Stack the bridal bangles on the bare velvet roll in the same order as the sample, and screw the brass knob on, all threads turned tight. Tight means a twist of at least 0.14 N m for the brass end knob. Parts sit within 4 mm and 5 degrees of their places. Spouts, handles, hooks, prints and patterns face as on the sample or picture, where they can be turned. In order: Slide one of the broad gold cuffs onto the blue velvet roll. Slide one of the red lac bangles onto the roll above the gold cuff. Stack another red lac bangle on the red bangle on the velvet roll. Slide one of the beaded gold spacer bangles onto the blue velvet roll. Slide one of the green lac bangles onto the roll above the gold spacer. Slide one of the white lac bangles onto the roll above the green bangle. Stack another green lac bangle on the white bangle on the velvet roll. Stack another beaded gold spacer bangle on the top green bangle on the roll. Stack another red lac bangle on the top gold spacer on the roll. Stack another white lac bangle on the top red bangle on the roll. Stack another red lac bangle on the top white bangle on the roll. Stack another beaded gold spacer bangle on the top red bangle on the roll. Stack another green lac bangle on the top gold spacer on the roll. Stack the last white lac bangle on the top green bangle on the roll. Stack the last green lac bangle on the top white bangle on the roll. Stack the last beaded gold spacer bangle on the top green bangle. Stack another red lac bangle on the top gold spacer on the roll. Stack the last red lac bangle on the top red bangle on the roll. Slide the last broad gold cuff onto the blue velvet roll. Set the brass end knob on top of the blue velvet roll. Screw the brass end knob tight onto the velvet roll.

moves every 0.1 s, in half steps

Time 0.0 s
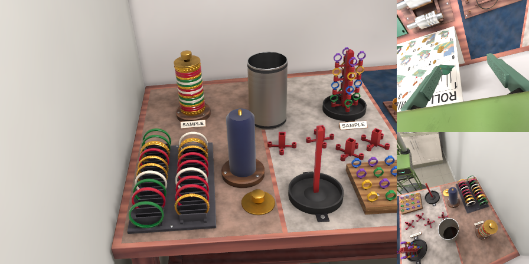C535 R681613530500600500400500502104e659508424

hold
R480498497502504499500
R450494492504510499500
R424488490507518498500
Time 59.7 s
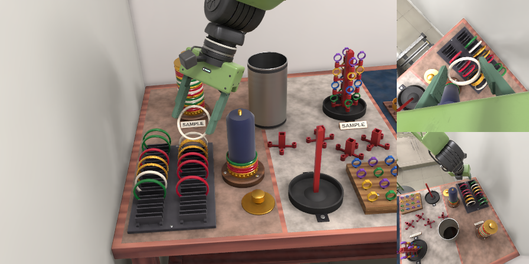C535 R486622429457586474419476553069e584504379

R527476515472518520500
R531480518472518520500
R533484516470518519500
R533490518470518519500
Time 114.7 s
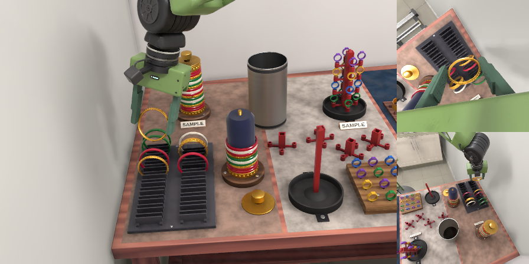C535 R466625434471595486410478538069e567517378

R542470506470520519500
R546476507472520520500
R548480508472518520500
R548484508470518519500
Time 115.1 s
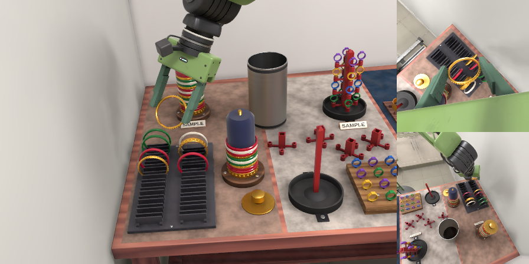C535 R475619435454584472421475555069e578511383

R550488508470518519500
R551492509470518519500
R551492509472518520500
R549498510473518518500
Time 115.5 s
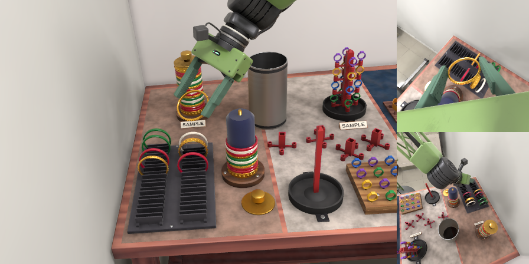C535 R486617437438569463433478571069e589508389

R550500508471518518500
R550502508470518519500
R551504511472518520500
R551506511472518520500
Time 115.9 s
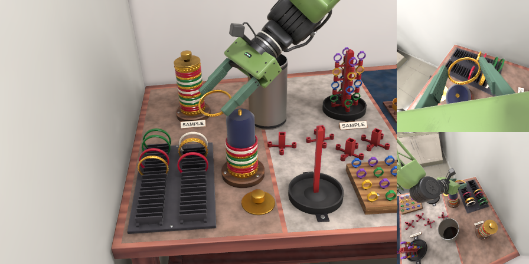C535 R496617439425553460445485582069e597508396

R549510510470518519500
R545512509473518518500
R537512507475516517500
R524508504483512512500
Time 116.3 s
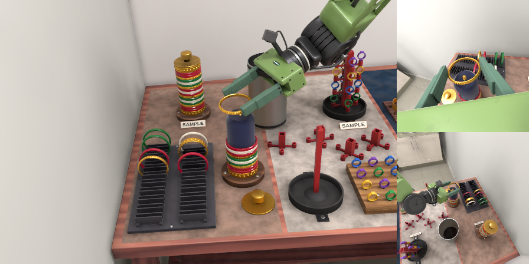C535 R507619441412531463460497592069e602510403

hold
R500500498498500501500
hold
hold
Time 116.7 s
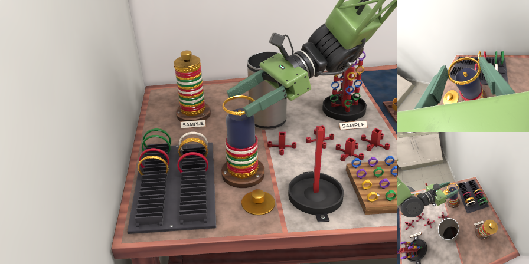C535 R508620442411527464463500593069e603511404

R500498500
hold
hold
hold
R500514498
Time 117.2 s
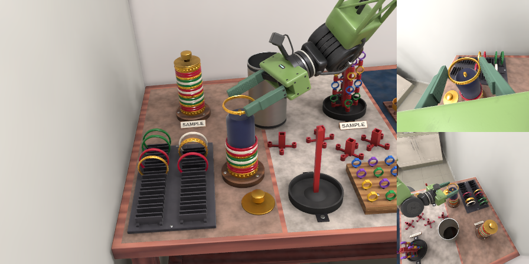C535 R508620442411527464462500593069e603511404

R499532498
R498548500
R500558500
R502562499
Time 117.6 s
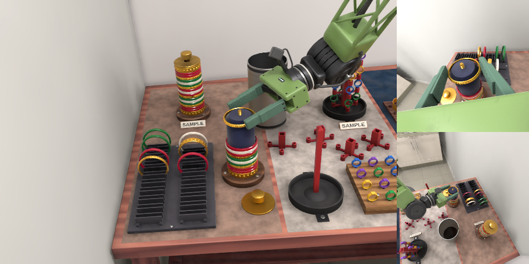C535 R508628441411527464462500593069e600517408

R500564498
R500550500
R500534500
R500514500
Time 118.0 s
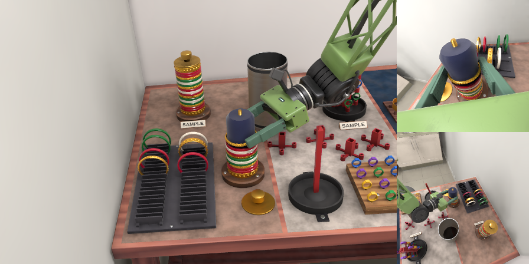C535 R508640441411527464462500593069e597524413

R500504500
hold
hold
R500500500500500500511
hold
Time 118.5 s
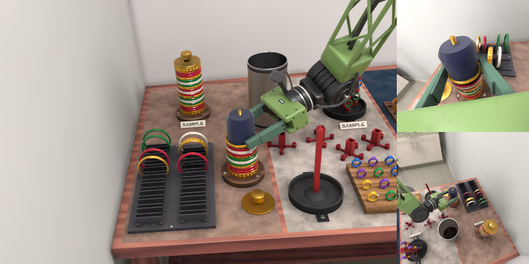C535 R508641441411527464462500593069e597525413

hold
hold
R500496500
R500476500
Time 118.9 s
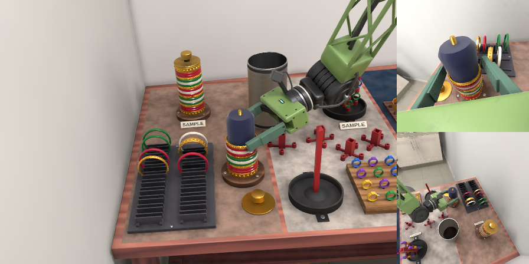C535 R508641441411527464462500593080e597524413

R500456500502498499500
R500446498513492491500
R500446498522486485500
R496444499527482482500
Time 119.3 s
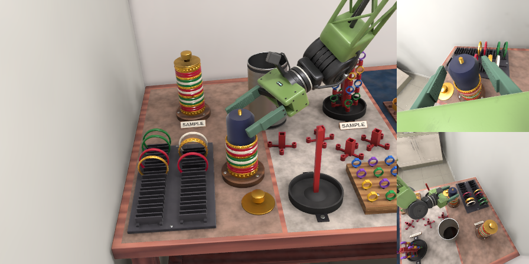C535 R508632441414534462459496591080e600515406

R491446502528482480500
R480450507530482481500
R466460512530482481500
R453474517530484481500
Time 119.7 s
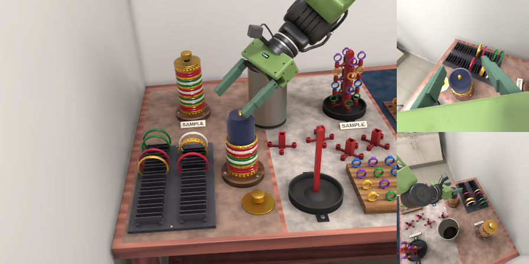C535 R504620442427556461443483580080e600507397

R448482520530484481500
R446488520528482480500
R445496522528482480500
R443502521530484481500
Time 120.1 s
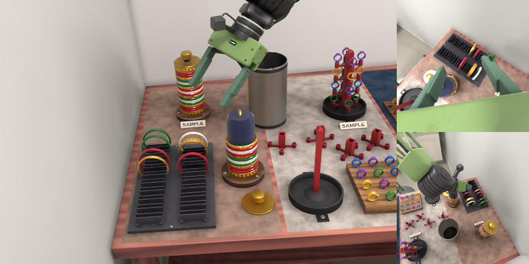C535 R494617446440572465431477569080e591509393

R444506519530484481500
R446510520530482481500
R445514522530482481500
R447520522530482481500
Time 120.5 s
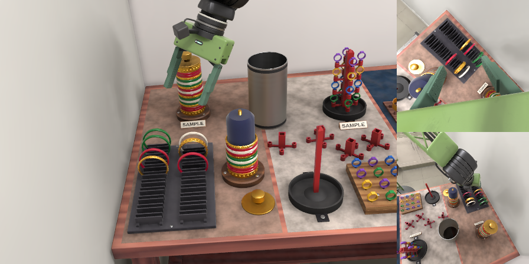C535 R482618451457587476419475553080e580515390

R448524520529482482500
R450530519529484482500
R454534520530484481500
R456540518530482481500
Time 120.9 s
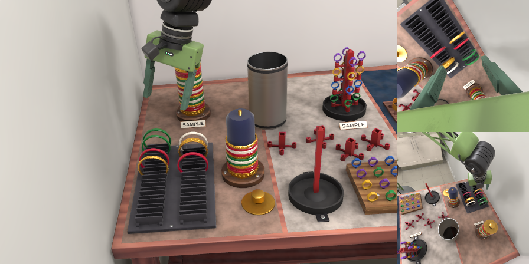C535 R471624455472596491410477536080e567525388

R461544517530482481500
R468548515530482481500
R472554512530482481500
R479558511530484481500
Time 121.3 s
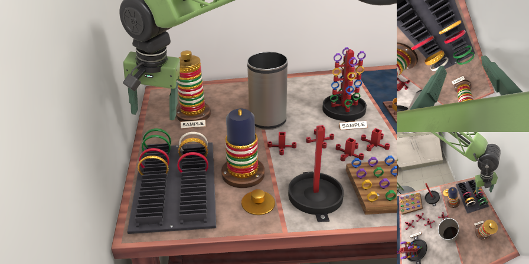C535 R462634459487599509403485519080e556535385

R486562507530484481500
R495560505528482480500
R500558502525482481500
R501560502517490490500
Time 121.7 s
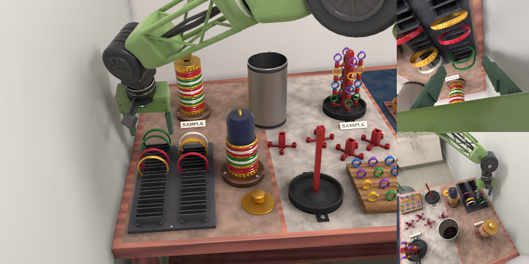C535 R460648461499595531400499502080e548542381

R502562499
R502556499
R500542500
R500522500
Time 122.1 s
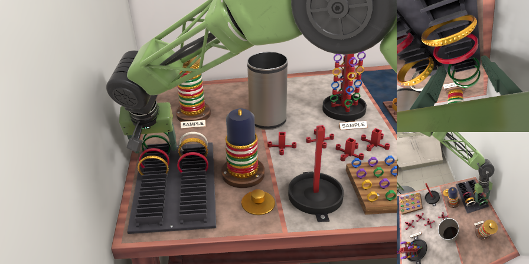C535 R460660461500594534400500501080e545547382

hold
hold
hold
R502500500500500498486
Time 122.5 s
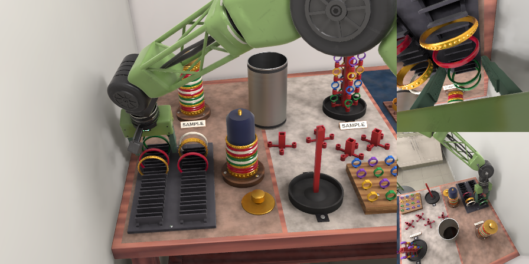C535 R460660461500594534400500501080e545547382

hold
R500500500500500500500
hold
R500494500
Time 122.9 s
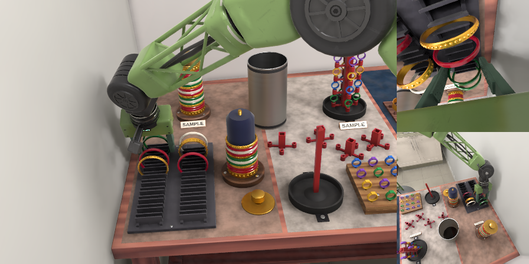C535 R460660461501594534400500501069e544547382

R500480500500500500496
R500464500
R500450500
R499442498493504504500
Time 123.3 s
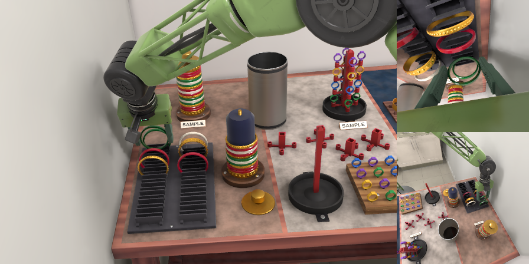C535 R460654461501594534400500501069e546544381

R499438498481510510500
R500440498472512514500
R501442496469514515500
R505440495467516517500
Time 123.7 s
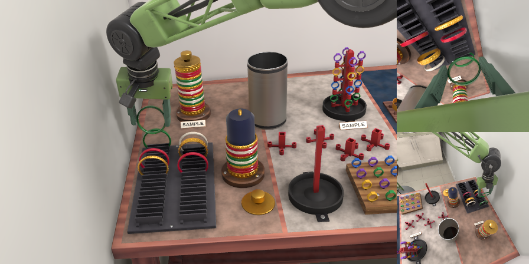C535 R460638460493599515401491512069e551540384

R510442492467516517500
R521446491467516517500
R528450486467516517500
R535454484467516517500
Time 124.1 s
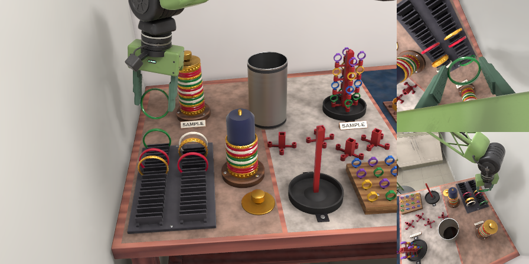C535 R464628458483598495405484525069e560534390

R542460481467516517500
R546468480467516517500
R550474481465516516500
R552480480465516516500
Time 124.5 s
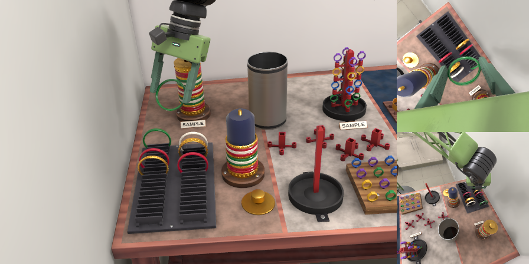C535 R473620454469591474411481541069e572525393

R554484480467516517500
R555488478467514517500
R555492478468514515500
R555498478468516515500
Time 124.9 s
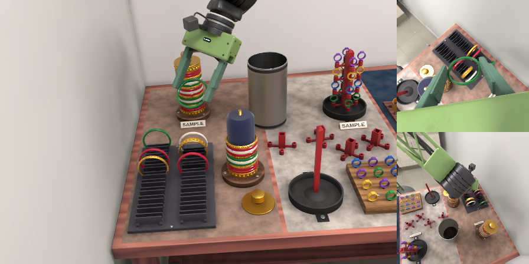C535 R486617449452576456420483557069e583518397

R555498478467516517500
R556500481467516517500
R554504480467514517500
R554508480468514515500
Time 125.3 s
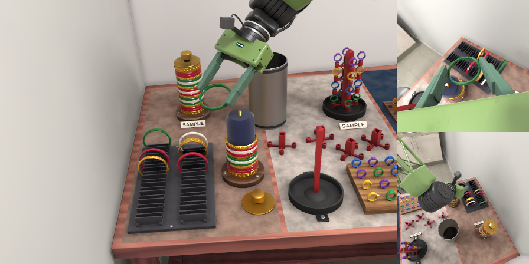C535 R497617445439560448428488569069e593515401

R554510480468514515500
R547510483468514515500
R538510487469514515500
R525508492476512513500
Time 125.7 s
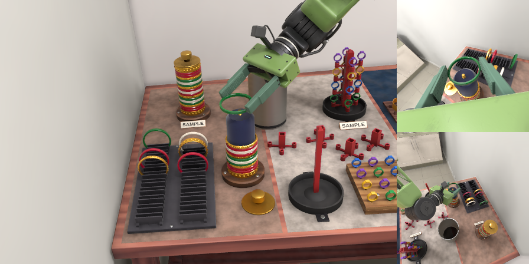C535 R508620441426537443439499579069e599516406

hold
R502502500
hold
R500500500
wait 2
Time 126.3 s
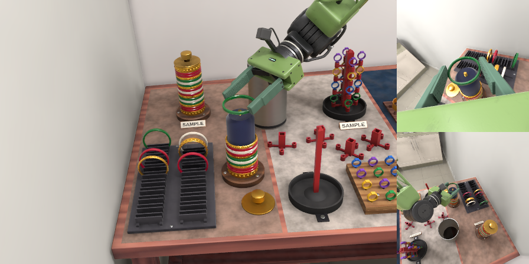C535 R509620441425534443440500580069e600516408

R500502498
hold
hold
hold
R500522502
